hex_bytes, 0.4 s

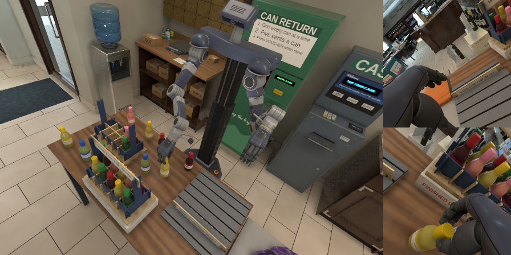R -14 883 654, 0 100 0, -63 0 -78, 22, tips 15 26 125, 24 63 126, 7 64 126, -10 40 66, -21 39 60. L 377 666 579, -15 97 -19, 59 24 77, 96, tips 15 12 123, 21 -106 124, 4 -106 125, -13 -107 122, -28 -104 102. Base. Camera 1013, 11 67 73, 99 -15 0

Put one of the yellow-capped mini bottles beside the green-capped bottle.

80E8017DF800800800F398178EF7C67F578C7E57F47D87DD8007FF7E58038077E0800800800800800800000800800800800800800800800800800800800800800800800800800
